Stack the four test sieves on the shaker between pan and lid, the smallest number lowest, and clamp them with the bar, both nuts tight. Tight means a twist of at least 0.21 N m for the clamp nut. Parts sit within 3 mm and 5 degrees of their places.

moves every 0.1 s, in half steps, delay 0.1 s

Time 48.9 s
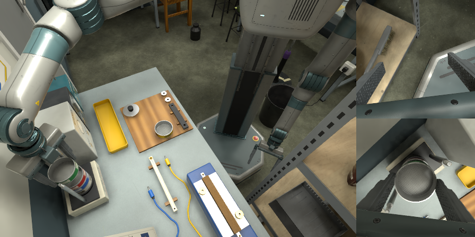C555 R410656310494600503535500594081e436570388 L622806370477588459412499547128e649665418

R504532504
R502518504
R502508502
hold
hold
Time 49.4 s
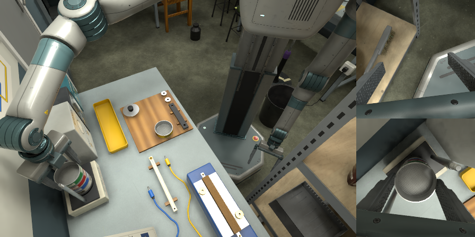C555 R410663310493600502535500594081e437573387 L622806370477588459412499547128e649665418

hold
R504496502500500500514
hold
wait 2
R502486502
R502466502
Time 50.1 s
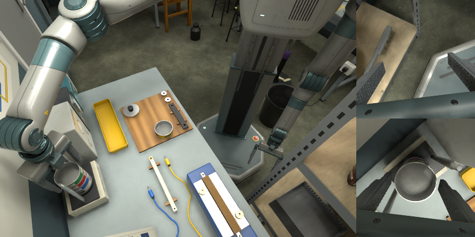C555 R410663310494600502535500594095e438573387 L622806370477588459412499547128e649665418

R502434502
R502402502e490448510
R506386506 Le498500494
R510386510
R528416526
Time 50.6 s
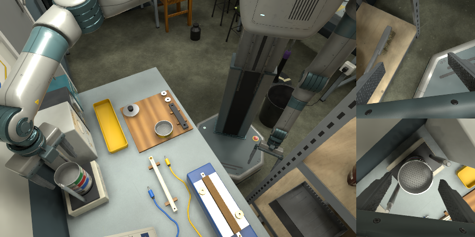C555 R410651310493600502535500594095e436567389 L622806370477588458412499547128e649665417

R550454546
R573494569
R591524587
R601542597
R607554601
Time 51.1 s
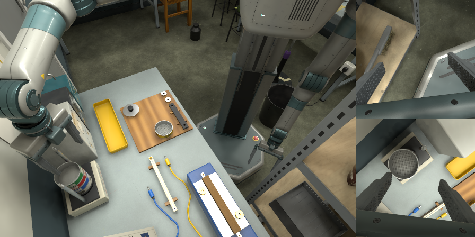C555 R419642318493600502535501594095e430562401 L622806370477588459412499547128e649665418

R607560603e477514570
R609564601e481514564
R609566601e485516556
R609566601e490520546
R607564601
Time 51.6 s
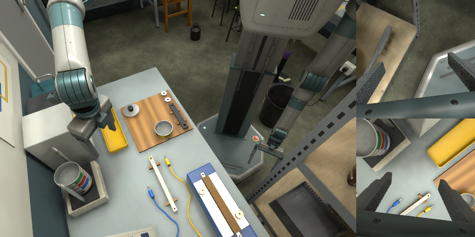C555 R439654336492600502535501594095e426565415 L622806370477588459412499547128e649665417

R607564601
R607562601
R607562601
R607566601
R605568599
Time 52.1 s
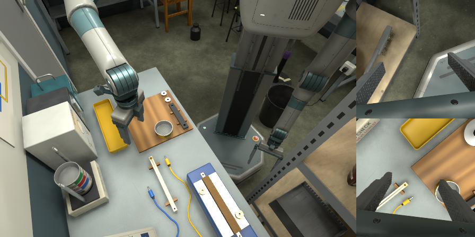C555 R459667354493600502535501594095e425570422 L622806370477588459412499547128e649665418

R599572593e508540494
R593578587
R577576571
R556568551
R532550530
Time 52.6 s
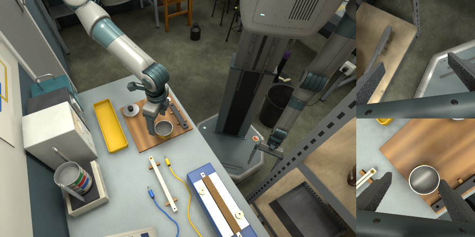C555 R478681371493600502535500594095e426578421 L622806370477588459412499547128e649665417

R518530518
hold
hold
hold
R502498500
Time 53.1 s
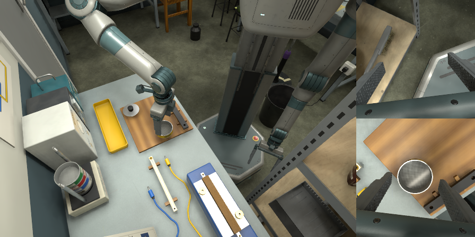C555 R482688375494600502535500594095e427582420 L622806370477588459412499547128e649665417

hold
hold
hold
R500498500
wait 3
R502510502
R502522502
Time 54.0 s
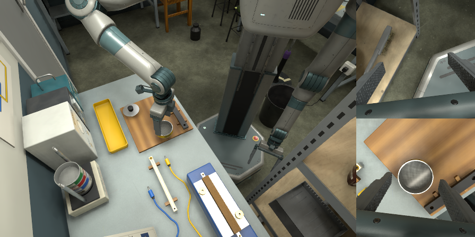C555 R482688374494600502535500594095e427582420 L622806370477588459412499547128e649665417

R502538502
R502546502
R502546502500498500500
R502538502
R502524502
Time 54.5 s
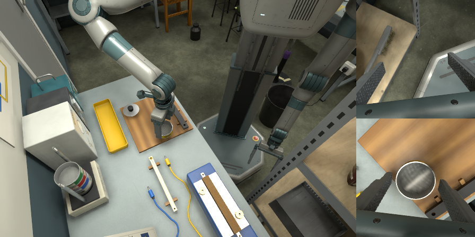C555 R482696374494600503535500594095e428586419 L622806370477588459412499547128e649665417

hold
hold
R502500500500500500475
R502498500
hold
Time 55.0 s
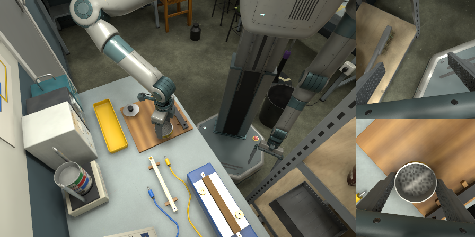C555 R482698375494600503535500594081e429587418 L622806370477588459412499547128e649665417

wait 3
R502478502e496486498
R500458500
R490432490
R474414476
R452406456
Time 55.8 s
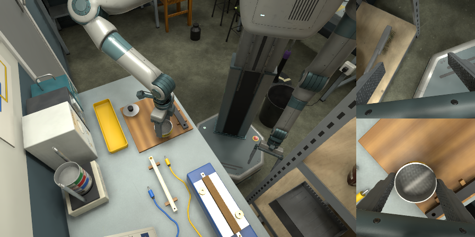C555 R481693374494600503535500594081e428584419 L622806370477588459412499547128e649665418

R435404437
R421408425
R415414417
R411418413e494456498
R411420413498500502500e496458492
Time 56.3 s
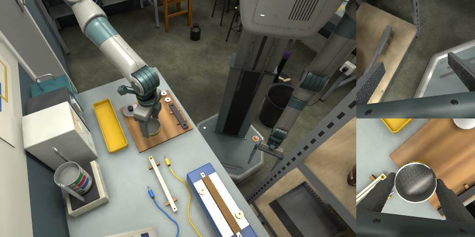C555 R469676363494600503535499594081e425574422 L622806370477588459412499547128e649665418

R409420411e498460486
R409422411498502502500
R407422411
R407422411
R407422411
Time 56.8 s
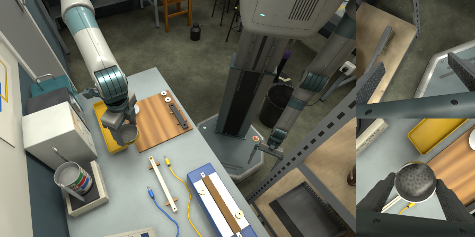C555 R450662346494600502535500594081e425567419 L622806370477588459412499547128e649665418

R409422411
R409422413
R409422413
R407424411
R407424413e527474422
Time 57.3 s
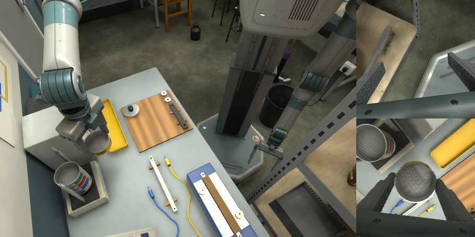C555 R431648329494600502535500594081e427563411 L622806370477588459412499547128e649665418

R411430413
R417438419
R431454433
R448472452
R470486472
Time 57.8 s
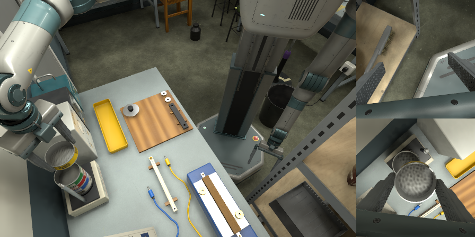C555 R414635313495600503535500594081e432559395 L622806370477588459412499547128e649665417

hold
hold
R500496500
hold
hold
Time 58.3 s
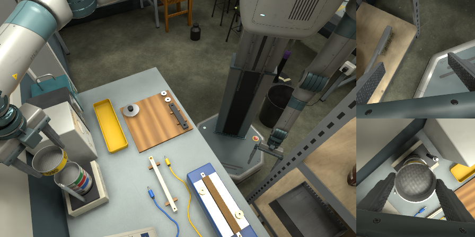C555 R409634310493600502535500594081e434559391 L622806370477588459412499547128e649665417

R504514502
R502532502
R502558502
R502576502
R502586502
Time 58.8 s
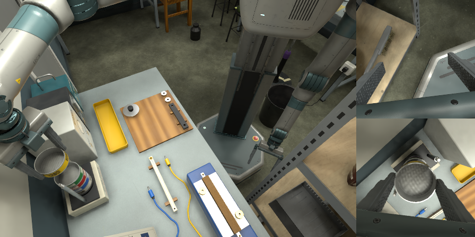C555 R409638310493600502535500594081e435561390 L622806370477588459412499547128e649665417

R502582502
R504566502
R504548504
R504532502
R504522502
